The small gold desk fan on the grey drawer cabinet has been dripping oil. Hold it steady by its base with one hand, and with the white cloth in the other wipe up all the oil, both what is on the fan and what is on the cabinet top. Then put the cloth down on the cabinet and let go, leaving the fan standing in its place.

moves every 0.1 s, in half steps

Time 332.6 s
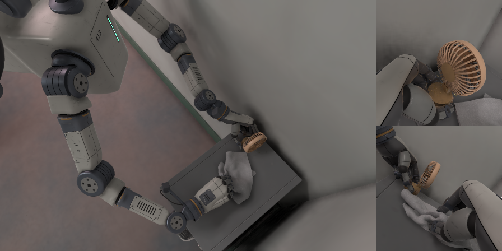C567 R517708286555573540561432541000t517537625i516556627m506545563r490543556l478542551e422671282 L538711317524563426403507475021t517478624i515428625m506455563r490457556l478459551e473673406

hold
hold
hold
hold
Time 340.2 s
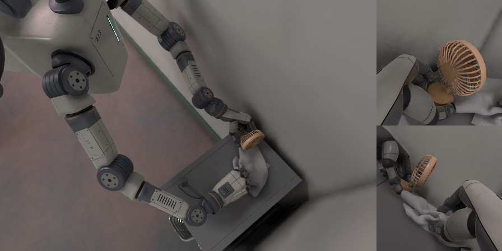C567 R530708291553574541561433543000t517537625i516555627m506545563r489543556l478542551e436670286 L536711319524563426403507475021t517478624i515428625m506455563r490457556l478459551e472674410

R499506494500518500500
R499506494500518500500
R499506494500520500500
R499506494498520501500i509457474
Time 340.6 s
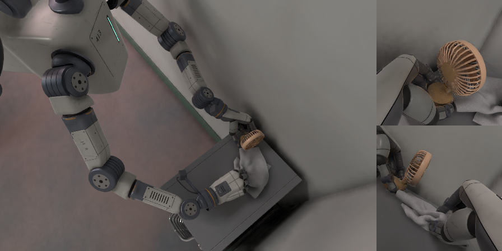C567 R530708290558574534566433534000t516537625i516555627m506545563r490543556l478542551e428673285 L536711319524563426403507475021t517478624i515428625m506455563r490457556l478459551e472674410

R496506493498518501500e471502494
R494506494500518500500
R494506494500518500500
R496504493500516500500
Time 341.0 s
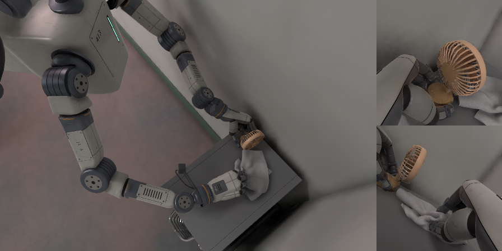C567 R529708288563574524570433524000t516537625i516556627m506545563r490543556l478542551e422674285 L536711319524563426403507475021t517478624i515428625m506455563r490457556l478459551e472674410

R498504497
R503506501499500503500
R500506500499492503500
R495506499500486500500
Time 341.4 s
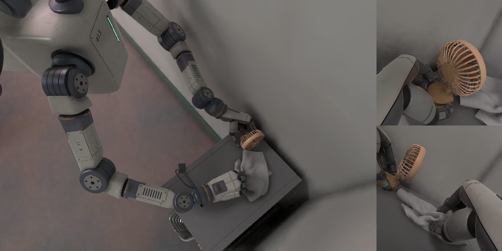C567 R529708288562574525570433525000t516537625i516556627m506545563r490543556l478542551e422673285 L536711319524563426403507475021t517478624i515428625m506455563r490457556l478459551e472674410

R491506496500482500500
R491504496500482500500
R486504492500486500500
R480504489500490500500
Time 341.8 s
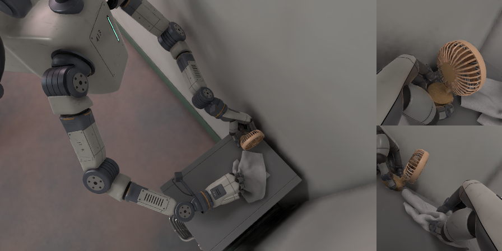C567 R527708287560574532566432532000t516537625i516556627m506545563r489543556l478542551e425672284 L536711319524563426403507475021t517478624i515428625m506455563r490457556l478459551e472674410

R477504484
R476504482
R476504482
R479504484500500500500
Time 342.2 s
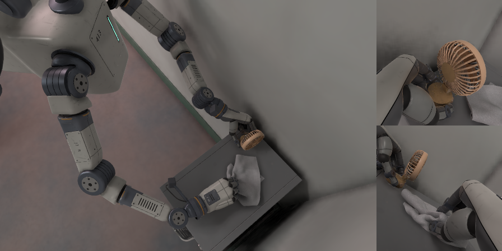C567 R521708283559573533566432533000t516537625i516556627m506545563r490543556l478542551e422672283 L536711319524563426403507475021t517478624i515428625m506455563r490457556l478459551e472674410

R482504489
R488504491
R493504495500500500500
hold
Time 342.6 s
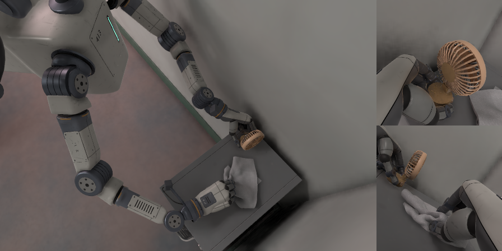C567 R519708282560573533565432533000t516537625i516556627m506545563r490543556l478542551e420672283 L536711319524563426403507475021t517478624i515428625m506455563r490457556l478459551e472674410

hold
hold
R504496500502496496500
R511486503505494493500
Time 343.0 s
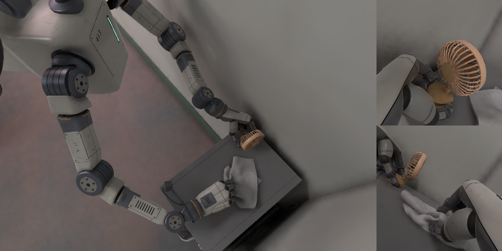C567 R519708282560572535564431533000t516537625i516556627m506545563r490543556l478542551e420672283 L536711319524563426403507475021t517478624i515428625m506455563r490457556l478459551e472674410

R518480508507492492500
R523480512507492492500
R524486514505492493500
R522492515503492494500
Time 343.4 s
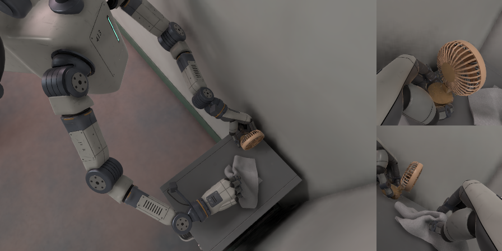C567 R524704284562567541558426534000t516537625i516556627m506545563r490543556l478542551e427672284 L536711319524563426403507475021t517478624i515428625m506455563r490457556l478459551e472674410

R520494514502492496500
R515496510502494496500
R507500505
hold
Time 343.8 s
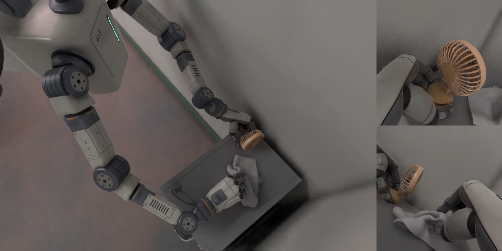C567 R527703287562564545554423535000t516537625i516556627m506545563r490543556l478542551e432672286 L536711319524563426403507475021t517478624i515428625m506455563r490457556l478459551e472674410

R500500500
hold
R500500500
hold
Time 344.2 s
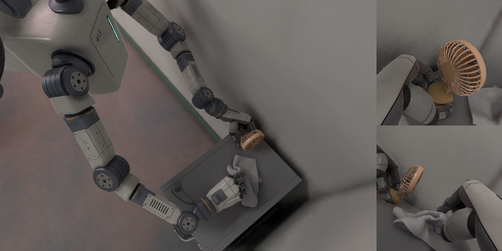C567 R527703287562564545554424535000t516537625i516556627m506545563r490543556l478542551e432672286 L536711319524563426403507475021t517478624i515428625m506455563r490457556l478459551e472674410

hold
hold
hold
R501500502
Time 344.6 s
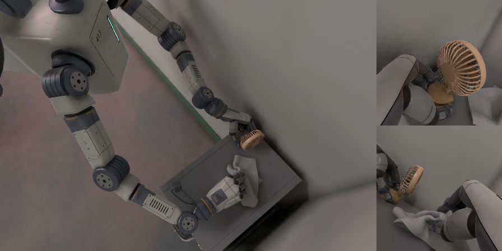C567 R527703287562564545554424535000t516537625i516556627m506545563r490543556l478542551e432672286 L536711319524563426403507475021t517478624i515428625m506455563r490457556l478459551e472674410

R507500508
R511500515500498500500
R515500521500496500500
R518500527
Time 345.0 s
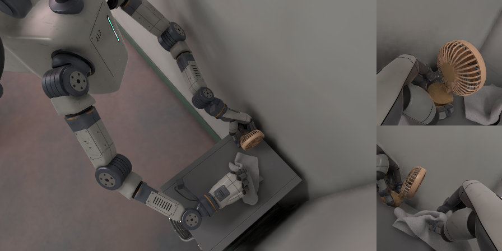C567 R530703291561564546554424535000t516537625i516556627m506545563r489543556l478542551e434672287 L536711319524563426403507475021t517478624i515428625m506455563r490457556l478459551e472674410

R522500529500498500500
R522498529500496500500
R519500528500496500500e516498504
R518500527499496498500e516498504
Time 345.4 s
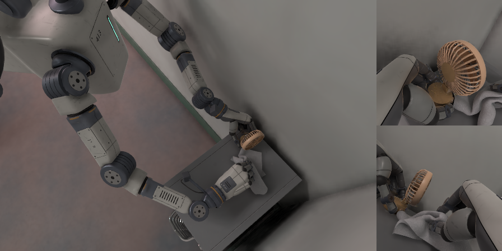C567 R534703296560565547553424537000t516537625i516556627m506545563r490543556l478542551e437672288 L536711319524563426403507475021t517478624i515428625m506455563r490457556l478459551e472674410

R518500522499496498500
R517500520
R513500518500498500500
R508500514
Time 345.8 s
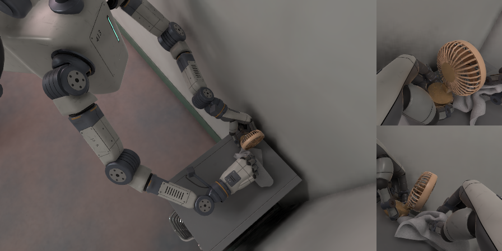C567 R537702301559565548552424538000t516537625i516556627m506545563r490543556l478542551e440672290 L536711319524563426403507475021t517478624i515428625m506455563r490457556l478459551e472674410

R506500506
hold
hold
hold
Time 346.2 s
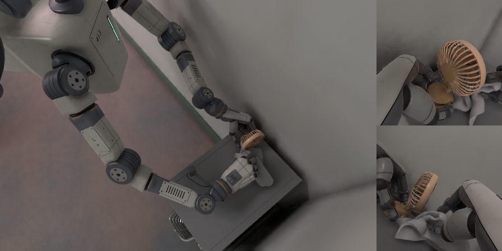C567 R538702302559565548552424538000t516537625i516556627m506545563r490543556l478542551e440672290 L536711319524563426403507475021t517478624i515428625m506455563r490457556l478459551e472674410

hold
hold
hold
hold
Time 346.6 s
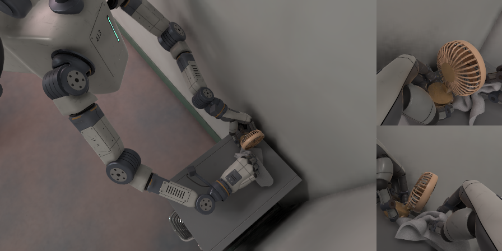C567 R538702302559565548552424538000t516537625i516556627m506545563r490543556l478542551e440672290 L536711319524563426403507475021t517478624i515428625m506455563r490457556l478459551e472674410

hold
hold
hold
hold
